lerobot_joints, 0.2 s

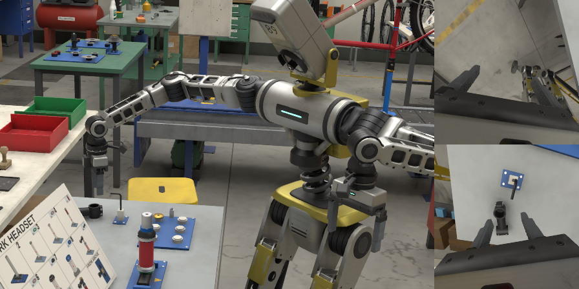R joints 64 80 -89 68 96 -66 5, 368 -587 833, 0 2 -100, 32 95 2, 60. L joints 136 94 -124 126 -85 102 -146, 300 380 1031, 0 0 -100, 0 -100 0, 110. Torso joints 437. Base. Camera 1401 1160 1662, -63 -71 -31, -76 65 5
{"right_j1.pos": 64.1, "right_j2.pos": 79.7, "right_j3.pos": -88.9, "right_j4.pos": 67.7, "right_j5.pos": 96.2, "right_j6.pos": -65.8, "right_j7.pos": 5.1, "right_grip.pos": 54, "left_j1.pos": 136.4, "left_j2.pos": 94.2, "left_j3.pos": -123.7, "left_j4.pos": 126.5, "left_j5.pos": -84.9, "left_j6.pos": 101.9, "left_j7.pos": -146.2, "left_grip.pos": 100, "t1.pos": 436.5, "forward.pos": 0.0, "left.pos": 0.0, "turn_left.pos": 0.0}

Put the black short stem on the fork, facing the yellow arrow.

{"right_j1.pos": 62.5, "right_j2.pos": 76.2, "right_j3.pos": -88.7, "right_j4.pos": 59.2, "right_j5.pos": 98.1, "right_j6.pos": -66.5, "right_j7.pos": 7.3, "right_grip.pos": 54, "left_j1.pos": 136.4, "left_j2.pos": 94.2, "left_j3.pos": -123.7, "left_j4.pos": 126.5, "left_j5.pos": -84.9, "left_j6.pos": 101.9, "left_j7.pos": -146.2, "left_grip.pos": 100, "t1.pos": 436.5, "forward.pos": 0.1, "left.pos": 0.0, "turn_left.pos": 0.0}
